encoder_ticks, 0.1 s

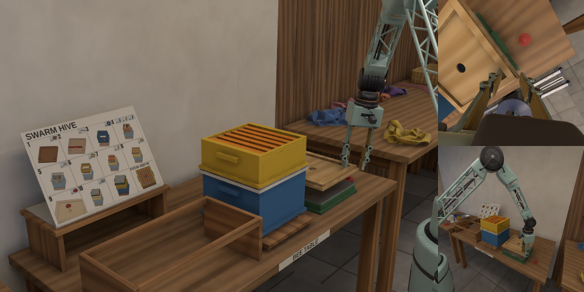R joints 43 41 109 13 30 -10, 599 -472 129, 8 8 -99, -69 -72 -11, 55. Torso joints 85. Base. Camera -290 1264 874, 64 -69 -34, -73 -68 -1
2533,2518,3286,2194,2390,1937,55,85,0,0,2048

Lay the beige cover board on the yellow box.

2537,2472,3275,2197,2449,1942,33,85,0,0,2048
